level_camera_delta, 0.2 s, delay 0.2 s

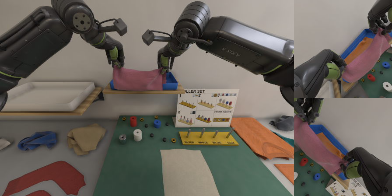R 69 142 444, 0 97 26, -21 -25 94, 0, tips 16 50 119, 19 65 125, 3 62 125, -12 58 122, -28 60 109. L -121 117 445, 0 96 28, -27 27 -92, 0, tips 15 -53 119, 22 -58 126, 4 -56 125, -12 -50 122, -28 -52 109. Base. Head 0 32. Camera 612, 0 52 85, 100 0 0

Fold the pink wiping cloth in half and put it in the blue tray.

R503503541508500500500t504525483i501477491m501489495r500500500l500500500 L503501543507500500500t506474482i498525488m501513493r500499500l500499500 E501500
